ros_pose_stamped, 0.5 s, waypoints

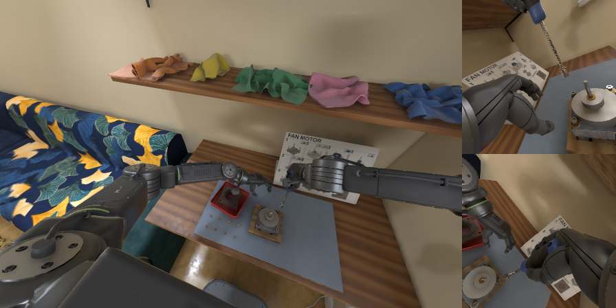R 481 -70 306, 0 0 -100, 97 24 0, 23, tips 14 20 104, 21 55 106, 5 55 105, -9 36 47, -18 35 43. L 518 15 141, -4 -43 -90, -51 79 -35, 49, tips 13 -8 104, 20 -70 106, 5 -70 105, -8 -34 55, -18 -33 50. Base. Camera 131 28 753, 66 23 -71, 33 -94 0
right_pose: {position: {x: 0.4813, y: -0.0701, z: 0.3056}, orientation: {x: 0.616, y: 0.788, z: 0.001, w: 0.002}}
right_gripper: {position: 0.0227}
right_thumb: {thumb_x: 0.0141, thumb_y: 0.0197, thumb_z: 0.1043}
right_index: {index_x: 0.0210, index_y: 0.0549, index_z: 0.1061}
right_middle: {middle_x: 0.0046, middle_y: 0.0552, middle_z: 0.1049}
right_ring: {ring_x: -0.0085, ring_y: 0.0359, ring_z: 0.0472}
right_little: {little_x: -0.0181, little_y: 0.0346, little_z: 0.0430}
left_pose: {position: {x: 0.5177, y: 0.0147, z: 0.1413}, orientation: {x: 0.254, y: -0.942, z: 0.207, w: 0.078}}
left_gripper: {position: 0.0489}
left_thumb: {thumb_x: 0.0126, thumb_y: -0.0085, thumb_z: 0.1045}
left_index: {index_x: 0.0197, index_y: -0.0699, index_z: 0.1056}
left_middle: {middle_x: 0.0054, middle_y: -0.0701, middle_z: 0.1054}
left_ring: {ring_x: -0.0081, ring_y: -0.0339, ring_z: 0.0555}
left_little: {little_x: -0.0180, little_y: -0.0326, little_z: 0.0500}
base: {forward: 0.0000, left: 0.0000, turn_left: 0.000}

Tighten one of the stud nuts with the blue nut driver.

right_pose: {position: {x: 0.4814, y: -0.0723, z: 0.2745}, orientation: {x: 0.616, y: 0.788, z: 0.001, w: 0.002}}
right_gripper: {position: 0.0080}
right_thumb: {thumb_x: 0.0159, thumb_y: 0.0314, thumb_z: 0.1014}
right_index: {index_x: 0.0195, index_y: 0.0469, index_z: 0.1039}
right_middle: {middle_x: 0.0053, middle_y: 0.0513, middle_z: 0.1034}
right_ring: {ring_x: -0.0085, ring_y: 0.0357, ring_z: 0.0471}
right_little: {little_x: -0.0178, little_y: 0.0346, little_z: 0.0430}
left_pose: {position: {x: 0.5181, y: 0.0130, z: 0.1415}, orientation: {x: 0.254, y: -0.942, z: 0.206, w: 0.078}}
left_gripper: {position: 0.0496}
left_index: {index_x: 0.0197, index_y: -0.0700, index_z: 0.1056}
left_middle: {middle_x: 0.0054, middle_y: -0.0702, middle_z: 0.1054}
left_ring: {ring_x: -0.0081, ring_y: -0.0338, ring_z: 0.0552}
left_little: {little_x: -0.0179, little_y: -0.0326, little_z: 0.0501}
